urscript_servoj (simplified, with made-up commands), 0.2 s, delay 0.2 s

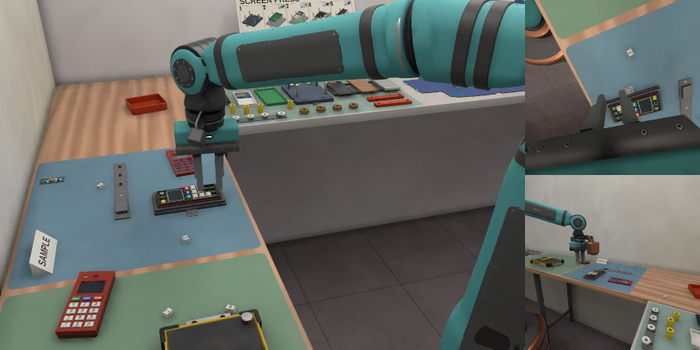R joints 26 -8 114 0 74 44, 510 -220 904, 0 0 -100, 94 34 0, 24. Camera 268 543 1372, 16 -86 -49, -98 -18 0
servoj([0.4540, -0.1460, 1.9921, -0.0008, 1.2949, 0.7729])
rq_move(199)

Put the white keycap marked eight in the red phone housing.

servoj([0.2644, -0.2857, 2.1083, -0.0003, 1.3210, 1.1126])
